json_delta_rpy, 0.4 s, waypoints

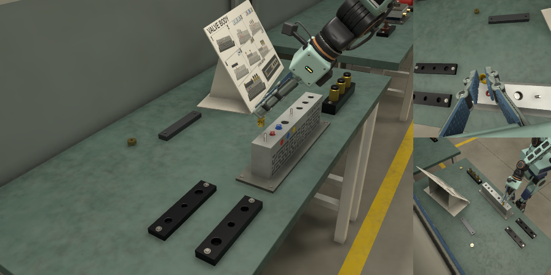R 488 289 1008, 56 32 -76, 49 -87 0, 16. Base. Camera -35 918 1410, 65 -56 -51, -67 -74 -5

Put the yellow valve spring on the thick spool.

{"arm": {"position": {"x": -8.5, "y": -76.0, "z": -7.2}, "rotation": {"roll": -0.5, "pitch": -0.4, "yaw": -4.5}, "grip": 0.07}, "base": {"forward": 0.1, "left": 0.1, "turn_left": 0.0}}
